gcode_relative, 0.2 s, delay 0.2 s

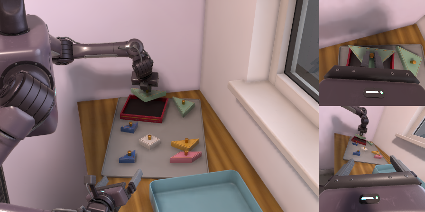R 296 -157 154, 54 84 -7, 78 -46 43, 110. L 534 504 86, 23 55 -80, 92 -39 -1, 14. Base. Camera 137 -1140 959, 23 84 -49, 97 -26 1

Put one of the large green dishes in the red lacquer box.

T2 G91 G1 X0.4 Y-0.1 Z-0.5 A0.0 B0.0 C0.0 S0.0
